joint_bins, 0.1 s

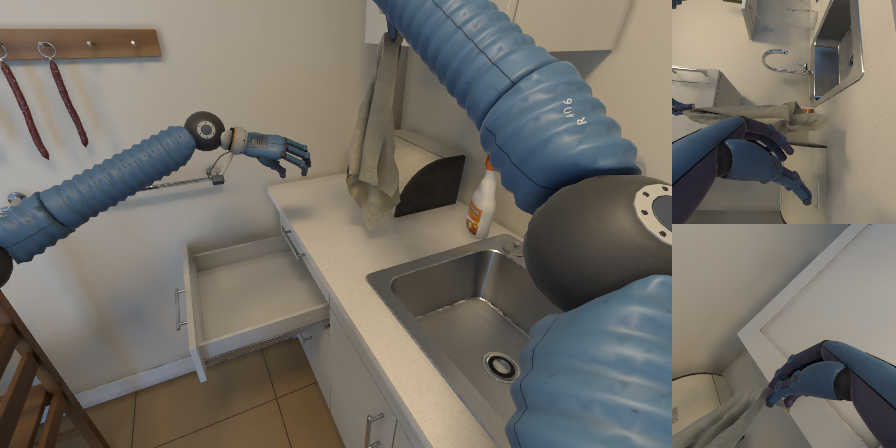R joints 125 9 -78 50 -132 61 -133, 1030 4 1452, 65 0 -76, 76 0 65, 1, tips 15 34 144, 23 50 142, 6 50 142, -11 45 137. L joints 101 46 -72 81 108 -45 -63, 962 233 1130, 68 -18 -71, -8 95 -31, 51, tips 15 -8 144, 23 -74 142, 6 -74 142, -10 -75 137. Torso joints 240. Camera 241 -167 1457, 80 31 -51, 36 -93 0

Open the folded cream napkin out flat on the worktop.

127 129 127 131 126 127 130 1 128 128 128 128 128 128 128 128 128 128 128 128 127 128 128 128 127 128 128 111 128 128 128 128 128 128 128 128 128 128 128 128 130
